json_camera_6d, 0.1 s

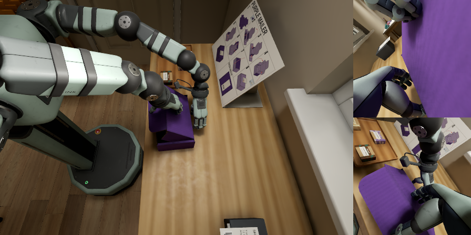R -46 -29 614, -36 42 84, 88 -15 45, 76, tips 12 -5 105, 18 83 105, 3 84 105, -11 84 102. L 73 10 735, -11 49 86, -19 -86 47, 54, tips 12 -6 105, 18 -73 106, 3 -73 106, -11 -73 102. Base. Camera 1476, 0 -48 -88
{"right": {"position": [-0.046, -0.029, 0.614], "rotation": [-0.311, -0.897, 0.312, 0.881, -0.149, 0.449], "gripper": 0.076, "thumb": [0.012, -0.005, 0.105], "index": [0.018, 0.083, 0.105], "middle": [0.003, 0.084, 0.105], "ring": [-0.011, 0.084, 0.102]}, "left": {"position": [0.073, 0.010, 0.735], "rotation": [-0.976, 0.111, -0.185, -0.187, -0.864, 0.467], "gripper": 0.054, "thumb": [0.012, -0.006, 0.105], "index": [0.018, -0.073, 0.106], "middle": [0.003, -0.073, 0.106], "ring": [-0.011, -0.073, 0.102]}, "base": [0.000, 0.000, 0.000]}

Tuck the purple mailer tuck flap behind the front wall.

{"right": {"position": [-0.046, -0.028, 0.615], "rotation": [-0.318, -0.895, 0.312, 0.885, -0.163, 0.437], "gripper": 0.074, "thumb": [0.012, -0.004, 0.105], "index": [0.018, 0.082, 0.105], "middle": [0.003, 0.083, 0.105], "ring": [-0.011, 0.083, 0.102]}, "left": {"position": [0.072, 0.010, 0.735], "rotation": [-0.976, 0.110, -0.186, -0.187, -0.865, 0.466], "gripper": 0.054, "thumb": [0.012, -0.006, 0.104], "index": [0.018, -0.073, 0.106], "middle": [0.003, -0.072, 0.106], "ring": [-0.011, -0.073, 0.102]}, "base": [0.000, 0.000, 0.000]}
